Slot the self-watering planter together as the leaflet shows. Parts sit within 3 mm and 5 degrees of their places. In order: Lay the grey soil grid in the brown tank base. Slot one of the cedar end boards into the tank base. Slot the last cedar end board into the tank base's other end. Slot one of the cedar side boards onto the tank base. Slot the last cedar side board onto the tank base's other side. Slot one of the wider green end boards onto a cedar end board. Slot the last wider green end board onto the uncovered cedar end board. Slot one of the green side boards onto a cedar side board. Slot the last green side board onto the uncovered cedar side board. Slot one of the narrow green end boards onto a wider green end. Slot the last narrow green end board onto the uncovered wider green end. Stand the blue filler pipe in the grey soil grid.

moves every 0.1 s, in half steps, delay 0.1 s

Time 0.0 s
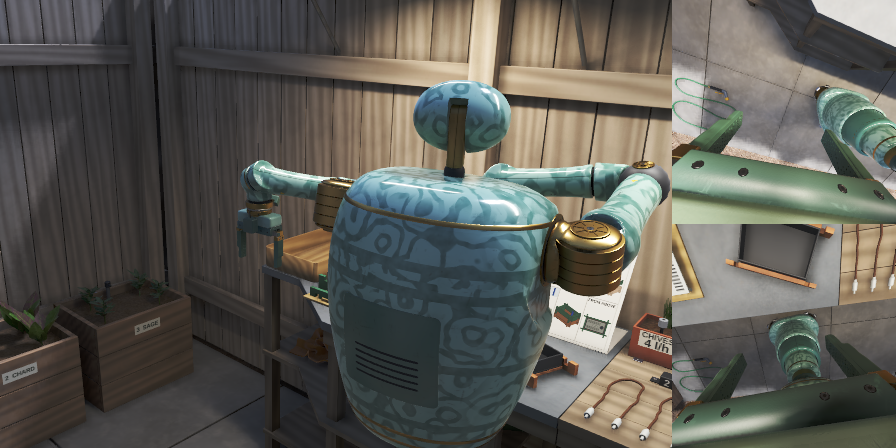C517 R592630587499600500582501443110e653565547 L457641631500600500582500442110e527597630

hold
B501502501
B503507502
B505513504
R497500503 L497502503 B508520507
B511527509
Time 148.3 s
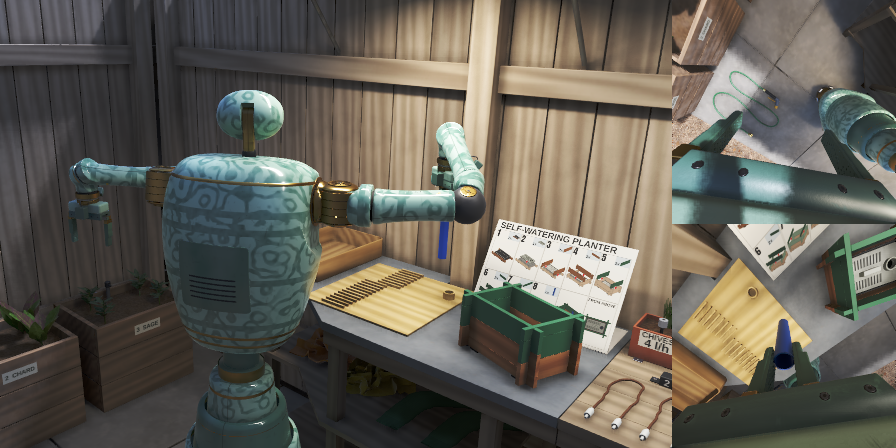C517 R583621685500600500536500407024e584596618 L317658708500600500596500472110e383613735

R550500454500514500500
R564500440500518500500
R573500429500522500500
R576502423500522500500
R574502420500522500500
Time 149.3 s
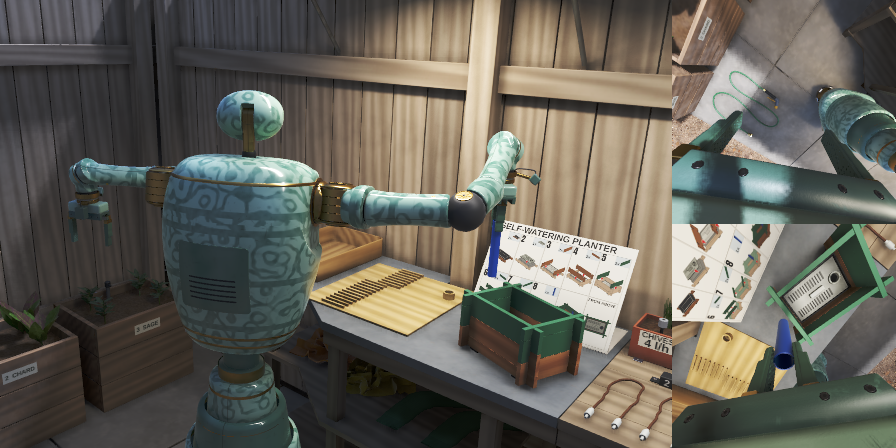C517 R616622649499600500501500400024e576592592 L317658708500600500596500472110e383613735

R550500404500522500500e480486464
R547500401500522500500e480496467
R544500401500522500500e481500471
R540502400499524499500e485504475
R534506408499522499500e489506480
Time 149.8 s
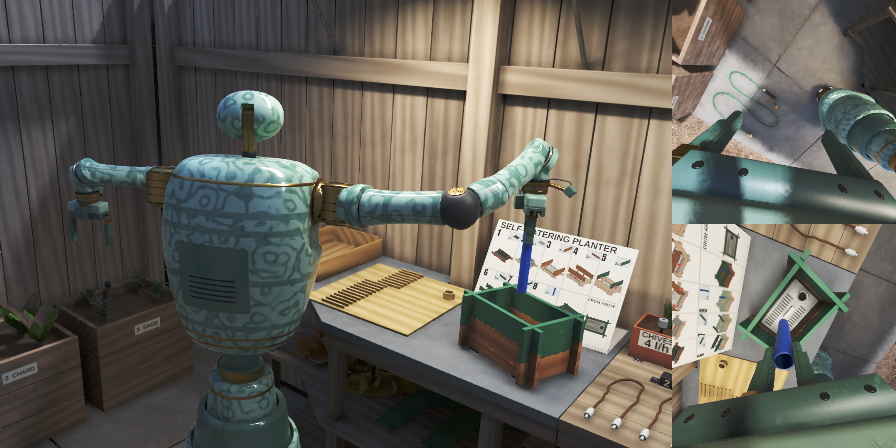C517 R629622623499600501480501402024e571590584 L317658708500600500596500472110e383613736

R528516419499518499500e495510486
R520540446500512500500e493520487
R511564471500506500500e492534486
R503584489
R500592497
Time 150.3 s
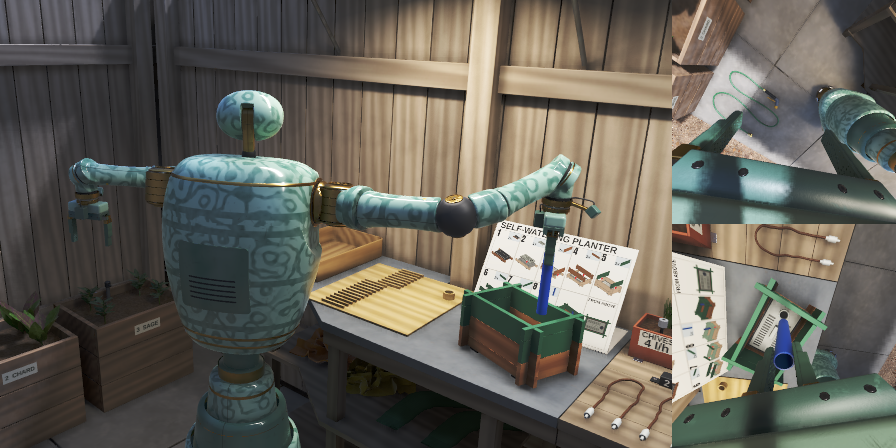C517 R634632608500600501469500405024e569596580 L317658708500600500596500472110e383613736

R499578499
R499556501500500500500
R499534501
R500520500
R499508499
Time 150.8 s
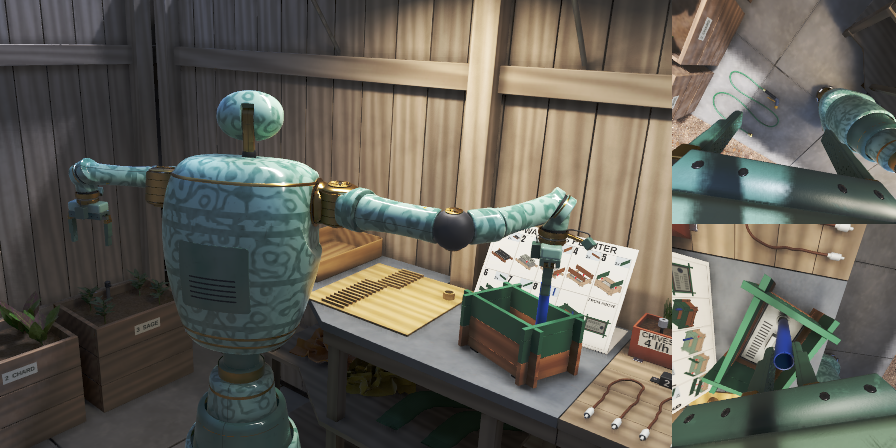C517 R634648608500600500469500405024e568600579 L317658708500600500596500472110e383613736

hold
hold
hold
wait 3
R499512501e500512500
R498524504
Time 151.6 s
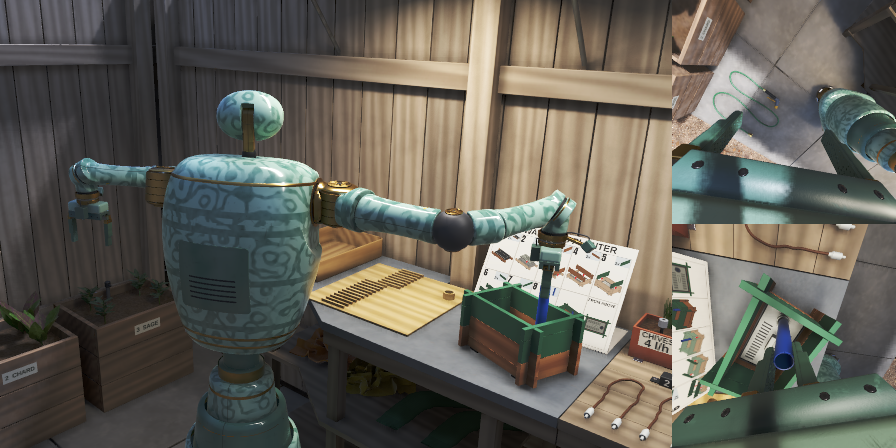C517 R634649608500600500469500405024e568601579 L317658708500600500596500472110e383613736

R498524504
R499518501
R499518499
R499520499
R500524500
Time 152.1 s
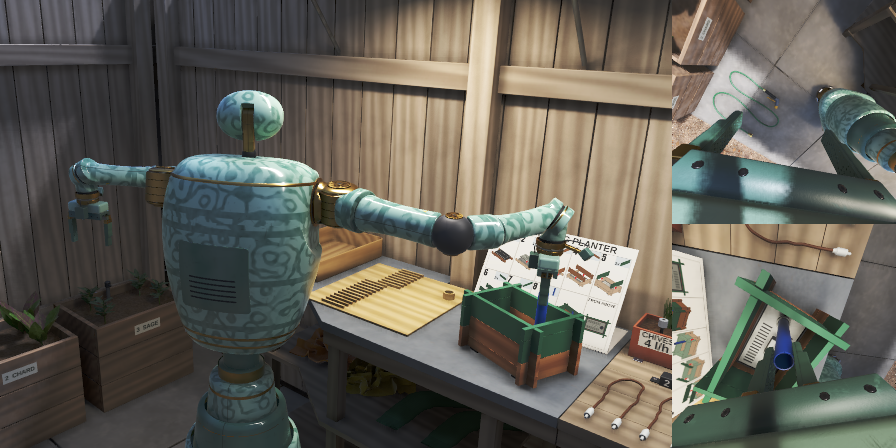C517 R634655609500600500469500405024e568603578 L317658708500600500596500472110e383613736

R499528499
R500526497
R500522497
R500518500
R500514500
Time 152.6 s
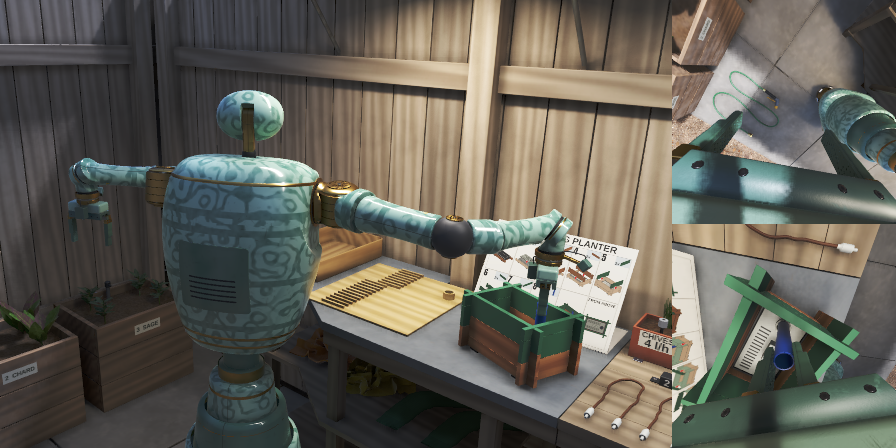C517 R634662608500600500469500405024e568604579 L317658708500600500596500472110e383613736

R500508500
hold
hold
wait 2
R499500499500500500517
R500496497
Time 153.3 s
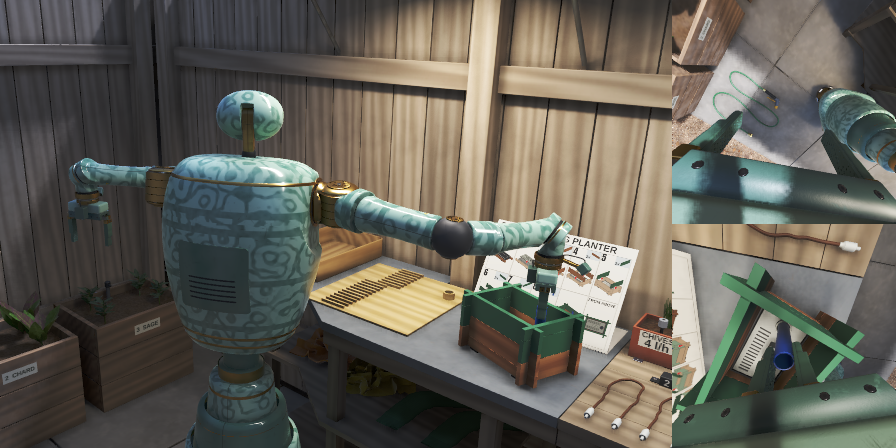C517 R634663609500600500469500405025e568605579 L317658708500600500596500472110e383613736

R501484499
R500466500e499496499
R500446500e500492500
R499428499e504482502
R496414496e499474499
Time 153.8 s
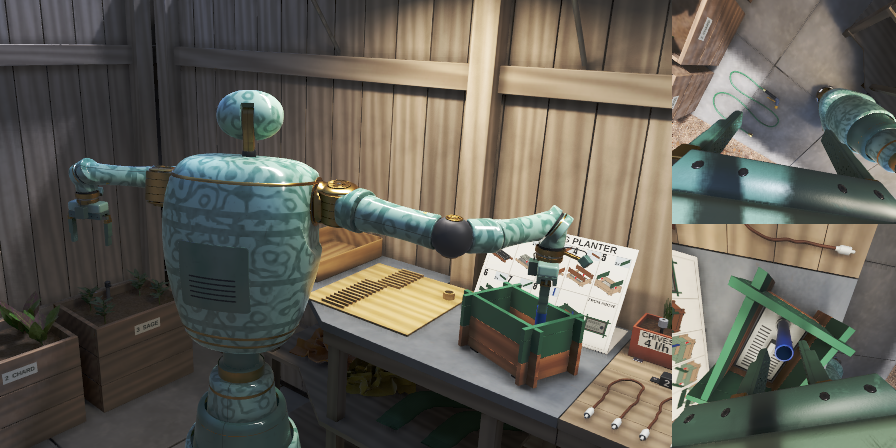C517 R634655608500600500469500405041e568602578 L317658708500600500596500472110e383613735

R490408490e495470494
R482418481e492468488
R478430474e486472483
R480450475
R486470485
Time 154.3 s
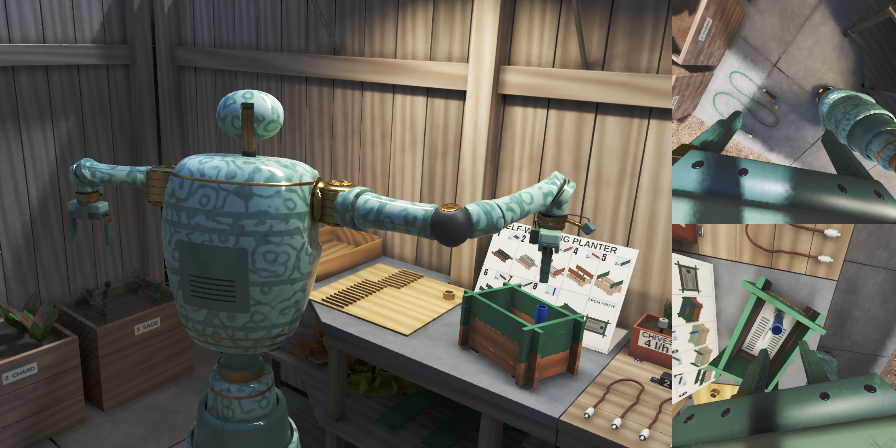C517 R630635604500600500469500405041e565595575 L317658708500600500596500472110e383613735

R493486493
hold
hold
hold
hold
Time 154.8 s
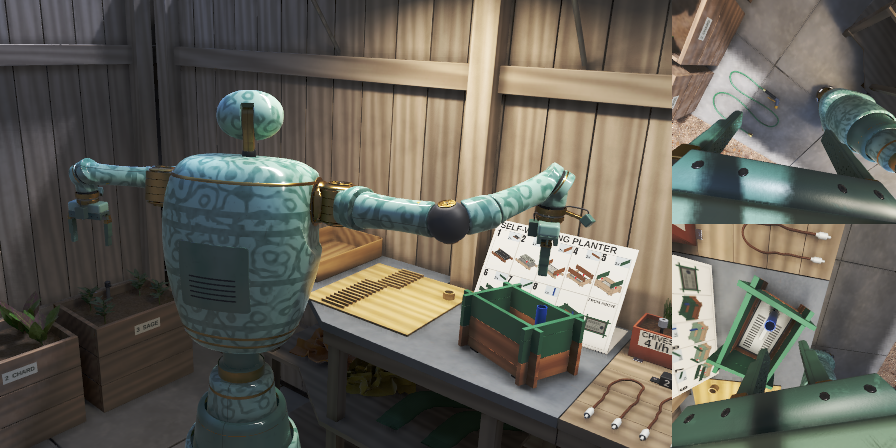C517 R629632603500600500469500405041e565594574 L317658708500600500596500472110e383613735

hold
hold
R500500500
hold
hold
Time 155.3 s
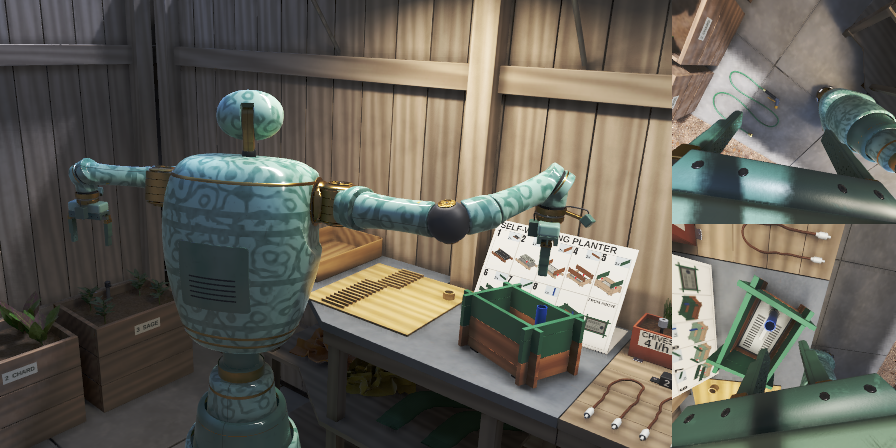C517 R629632603500600500469500405041e565594574 L317658708500600500596500472110e383613735

R500500500
done
